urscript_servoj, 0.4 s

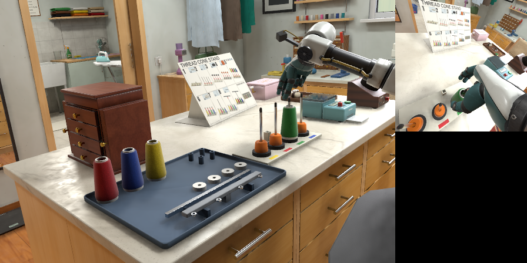R joints 23 66 91 43 -76 65, 501 -612 179, 30 18 -94, 52 -85 0, 61, tips 15 9 124, 24 85 126, 6 85 125, -10 41 63, -21 39 58. Torso joints 339. Base. Camera 65 473 416, 56 -77 -29, -82 -57 -7
servoj([0.3980, 1.1550, 1.5963, 0.7560, -1.3290, 1.1391])
rq_move(94)
set_thumb([0.015, 0.009, 0.124])
set_index([0.024, 0.085, 0.126])
set_middle([0.006, 0.085, 0.125])
set_ring([-0.010, 0.041, 0.063])
set_little([-0.021, 0.039, 0.058])
set_torso([0.339])
set_base([0.000, 0.000, 0.0000])

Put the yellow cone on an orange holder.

servoj([0.6230, 0.8694, 1.6413, 0.5815, -1.5344, 0.9408])
set_thumb([0.016, 0.009, 0.124])
set_index([0.024, 0.085, 0.125])
set_ring([-0.010, 0.040, 0.065])
set_little([-0.021, 0.039, 0.059])
set_base([0.000, 0.000, 0.0001])
